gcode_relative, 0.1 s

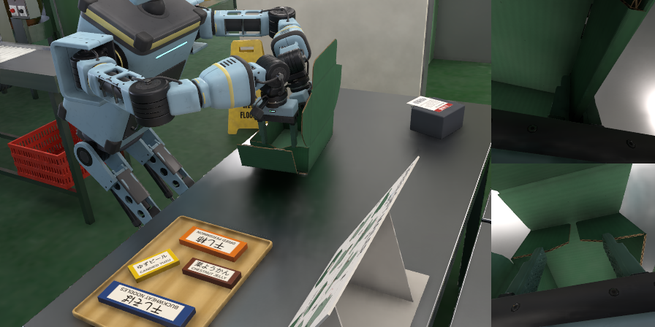R 582 -133 92, 0 11 -99, -100 -7 0, 75. L 588 119 35, 32 2 -95, -7 100 0, 9. Base. Camera 1111 -1265 710, -43 76 -48, 89 45 -8

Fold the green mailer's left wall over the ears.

T1 G91 G1 X0.0 Y0.0 Z0.0 A0.0 B0.0 C0.0 S75.4
T2 G91 G1 X0.1 Y0.0 Z-5.4 A0.0 B0.0 C0.0 S7.3
